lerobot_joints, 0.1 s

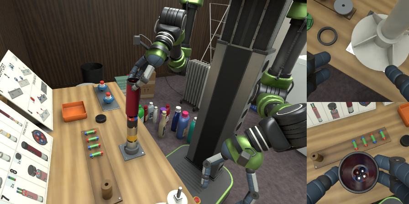R joints -28 3 135 -3 -88 136, 505 -78 321, 47 -30 -83, -53 -85 0, 40, tips 0 -28 145, 12 28 147, -12 29 147. L joints 22 -7 118 46 -90 74, 511 290 169, 52 8 -85, 16 -99 0, 69, tips 0 44 146, 12 -43 147, -12 -43 147. Torso joints 666. Base. Camera 826 335 573, -61 -60 -52, -74 67 8
{"right_j1.pos": -28.0, "right_j2.pos": 3.4, "right_j3.pos": 134.9, "right_j4.pos": -3.1, "right_j5.pos": -87.6, "right_j6.pos": 136.1, "right_grip.pos": 31, "right_thumb_x.pos": 0.0, "right_thumb_y.pos": -28.4, "right_thumb_z.pos": 144.9, "right_index_x.pos": 11.5, "right_index_y.pos": 27.8, "right_index_z.pos": 146.6, "right_middle_x.pos": -11.5, "right_middle_y.pos": 28.9, "right_middle_z.pos": 146.7, "left_j1.pos": 21.7, "left_j2.pos": -7.0, "left_j3.pos": 118.3, "left_j4.pos": 45.7, "left_j5.pos": -89.9, "left_j6.pos": 74.4, "left_grip.pos": 55, "left_thumb_x.pos": 0.0, "left_thumb_y.pos": 44.0, "left_thumb_z.pos": 145.7, "left_index_x.pos": 11.5, "left_index_y.pos": -42.6, "left_index_z.pos": 146.7, "left_middle_x.pos": -11.5, "left_middle_y.pos": -42.6, "left_middle_z.pos": 146.7, "t1.pos": 666.1, "forward.pos": 0.0, "left.pos": 0.0, "turn_left.pos": 0.0}

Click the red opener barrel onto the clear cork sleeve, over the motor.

{"right_j1.pos": -27.5, "right_j2.pos": 3.8, "right_j3.pos": 134.1, "right_j4.pos": -2.3, "right_j5.pos": -88.1, "right_j6.pos": 136.2, "right_grip.pos": 20, "right_thumb_x.pos": 0.0, "right_thumb_y.pos": -13.2, "right_thumb_z.pos": 140.8, "right_index_x.pos": 11.5, "right_index_y.pos": 15.2, "right_index_z.pos": 143.6, "right_middle_x.pos": -11.5, "right_middle_y.pos": 15.2, "right_middle_z.pos": 143.6, "left_j1.pos": 21.7, "left_j2.pos": -7.0, "left_j3.pos": 118.2, "left_j4.pos": 45.7, "left_j5.pos": -89.9, "left_j6.pos": 74.4, "left_grip.pos": 55, "left_thumb_x.pos": 0.0, "left_thumb_y.pos": 44.3, "left_thumb_z.pos": 145.7, "left_index_x.pos": 11.5, "left_index_y.pos": -42.9, "left_index_z.pos": 146.7, "left_middle_x.pos": -11.5, "left_middle_y.pos": -42.9, "left_middle_z.pos": 146.7, "t1.pos": 666.1, "forward.pos": 0.0, "left.pos": 0.0, "turn_left.pos": 0.0}
